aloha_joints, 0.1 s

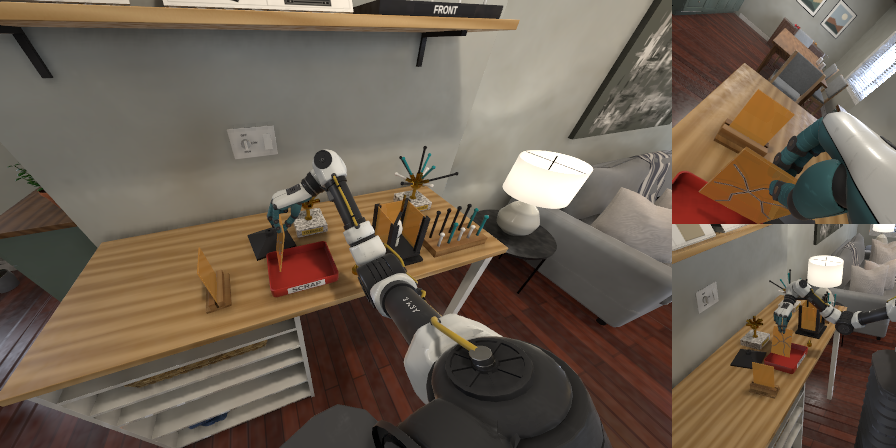R joints 47 26 84 77 -102 -48, 564 -243 205, 11 29 -95, 32 90 31, 0, tips 15 40 124, 23 54 126, 6 54 125, -10 43 56, -22 42 51. Torso joints 410. Base. Head -37 38. Camera 62 -61 625, 62 -47 -62, -61 -80 0
[0.820, 0.452, 1.468, 1.336, -1.778, -0.837, 0.00, 0.015, 0.040, 0.124, 0.023, 0.054, 0.126, 0.006, 0.054, 0.125, -0.010, 0.043, 0.056, -0.022, 0.042, 0.051, 0.410, 0.000, 0.000, 0.000, -0.650, 0.664]

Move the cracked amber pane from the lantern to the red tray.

[0.820, 0.449, 1.471, 1.333, -1.779, -0.834, 0.00, 0.018, 0.060, 0.116, 0.021, 0.042, 0.121, 0.006, 0.045, 0.120, -0.010, 0.043, 0.056, -0.022, 0.042, 0.051, 0.410, -0.002, -0.003, 0.010, -0.650, 0.664]
